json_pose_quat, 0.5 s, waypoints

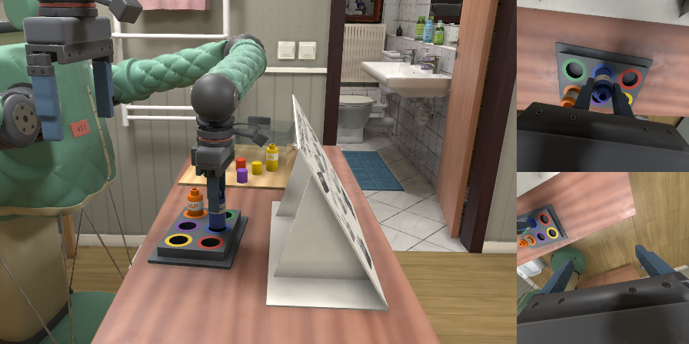R 557 -684 318, 0 0 -100, 0 -100 0, 110. L 643 -383 85, 0 0 -100, 0 -100 0, 32. Camera 882 -1205 453, -18 93 -34, 98 19 1
{"right": {"position": [0.557, -0.684, 0.318], "rotation": [0.001, -1.000, 0.000, 0.001], "gripper": 0.110}, "left": {"position": [0.643, -0.383, 0.085], "rotation": [0.000, -1.000, -0.001, 0.000], "gripper": 0.032}}

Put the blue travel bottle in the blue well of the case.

{"left": {"position": [0.643, -0.383, 0.062], "gripper": 0.028}}
